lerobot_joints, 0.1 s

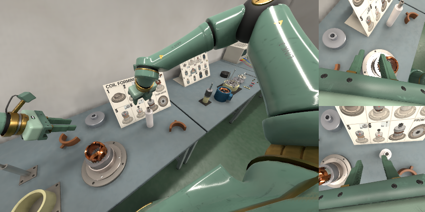R joints 125 28 -129 110 -112 57 -128, 510 -125 276, 43 9 -90, 25 -97 2, 46. L joints 114 55 -124 108 -73 37 140, 498 177 266, 30 -59 -75, -90 -43 -2, 36. Torso joints 435. Base. Camera 111 -37 617, 65 -31 -69, -44 -90 0
{"right_j1.pos": 125.1, "right_j2.pos": 28.3, "right_j3.pos": -129.0, "right_j4.pos": 110.0, "right_j5.pos": -112.1, "right_j6.pos": 57.3, "right_j7.pos": -127.5, "right_grip.pos": 42, "left_j1.pos": 114.3, "left_j2.pos": 55.4, "left_j3.pos": -123.8, "left_j4.pos": 107.8, "left_j5.pos": -73.1, "left_j6.pos": 37.1, "left_j7.pos": 140.4, "left_grip.pos": 33, "t1.pos": 435.3, "forward.pos": 0.0, "left.pos": 0.0, "turn_left.pos": 0.0}

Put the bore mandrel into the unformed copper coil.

{"right_j1.pos": 125.2, "right_j2.pos": 28.1, "right_j3.pos": -128.9, "right_j4.pos": 110.1, "right_j5.pos": -112.2, "right_j6.pos": 57.5, "right_j7.pos": -127.3, "right_grip.pos": 42, "left_j1.pos": 114.3, "left_j2.pos": 55.6, "left_j3.pos": -123.9, "left_j4.pos": 108.0, "left_j5.pos": -73.1, "left_j6.pos": 37.1, "left_j7.pos": 140.3, "left_grip.pos": 33, "t1.pos": 435.3, "forward.pos": 2.0, "left.pos": -2.6, "turn_left.pos": -3.9}
